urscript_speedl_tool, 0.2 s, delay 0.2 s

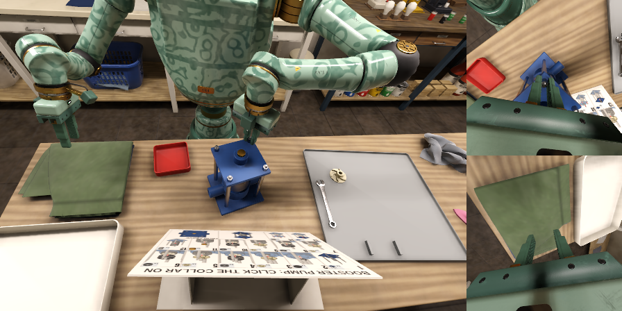R -413 488 387, -7 94 -34, 11 -33 -94, 38. L 87 471 407, 0 100 1, 81 0 -59, 12. Base. Camera 660, 6 81 59, 100 -8 0

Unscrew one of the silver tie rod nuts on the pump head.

speedl(in_tool([0.000, 0.000, 0.000, 0.00, 0.00, 0.00]), a=5) # right
rq_move(167) # right
speedl(in_tool([0.001, 0.002, 0.000, -0.02, 0.00, -2.06]), a=5) # left
rq_move(255) # left
set_base([0.000, 0.000, 0.00])
